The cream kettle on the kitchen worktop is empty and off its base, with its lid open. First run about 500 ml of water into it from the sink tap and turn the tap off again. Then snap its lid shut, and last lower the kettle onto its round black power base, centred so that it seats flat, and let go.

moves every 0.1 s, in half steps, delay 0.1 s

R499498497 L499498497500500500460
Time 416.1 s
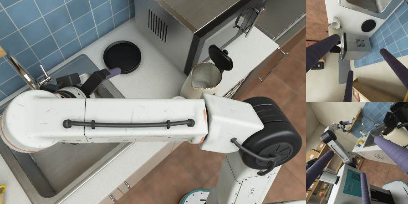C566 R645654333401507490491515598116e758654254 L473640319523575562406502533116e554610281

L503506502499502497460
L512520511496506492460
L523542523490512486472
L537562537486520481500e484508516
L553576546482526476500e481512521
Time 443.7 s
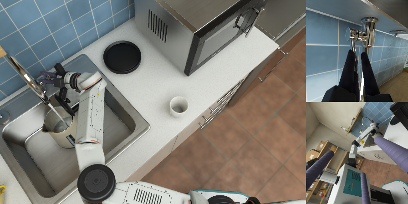C566 R645654333401507490491516598116e758653253 L394730381410530530479530407020e467691266

hold
hold
hold
hold
hold
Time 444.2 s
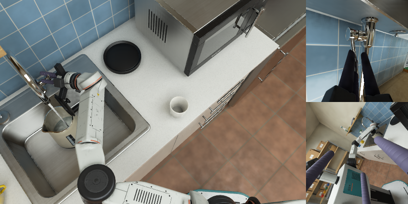C566 R645654333401507490491516598116e758653253 L394730381410530530479530407020e467691266

hold
hold
hold
hold
hold
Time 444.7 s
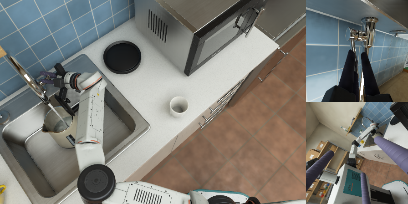C566 R645654333401507490491516598116e758653253 L394730381410530530479530407020e467691266

hold
hold
hold
hold
hold
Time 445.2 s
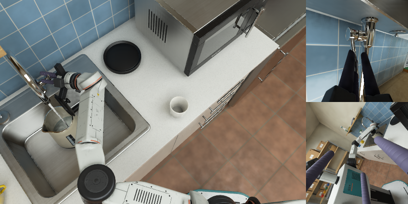C566 R645654333401507490491516598116e758653253 L394730381410530530479530407020e467691266

hold
hold
hold
hold
hold
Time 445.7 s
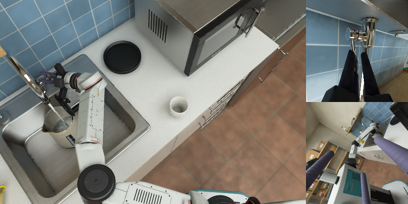C566 R645654333401507490491516598116e758653253 L394730381410530530479530407020e467691266

hold
hold
hold
hold
L497494498504502498500
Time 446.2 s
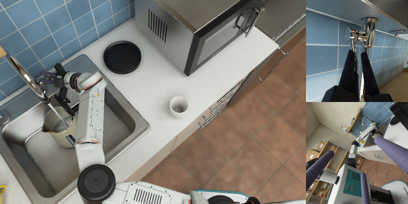C566 R645654333401507490491516598116e758653253 L394730381410530530479530407020e467691266

L493494503495502489500
L488492507485500480500
L486494510480500477500
L485494512480500477500e517478543
L485496512480500477500
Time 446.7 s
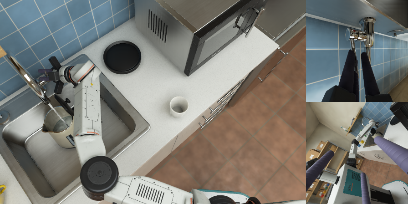C566 R645654333401507490491516598116e758654254 L391729383416549522483515403020e469686274

L485498512480500477500
L486498510481500478500
L486500510483500479500
L488500507487500484500
L492500504495500489500
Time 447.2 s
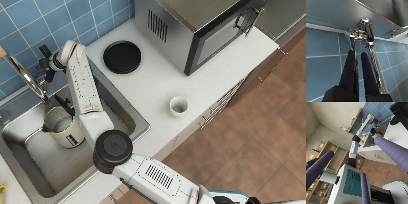C566 R645654333401507490491516598116e758654253 L389730386427568510484497401020e477681289

L494498501501500496500
hold
L494498498502498497500
hold
L494498501
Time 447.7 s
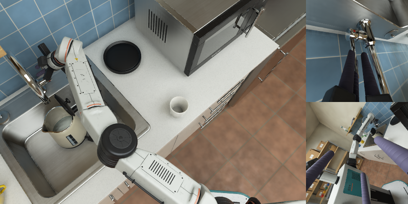C566 R646654333401507490491515598116e758654253 L389730386429570508484495401020e480681294

hold
hold
L494498501502500497535
hold
hold
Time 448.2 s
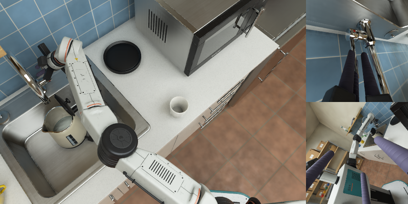C566 R645654333401507490491515598116e758653254 L388729386429570509483496401031e480681294

L499500497501498498500
hold
hold
R503498495 L508492496
L521478495501500503500
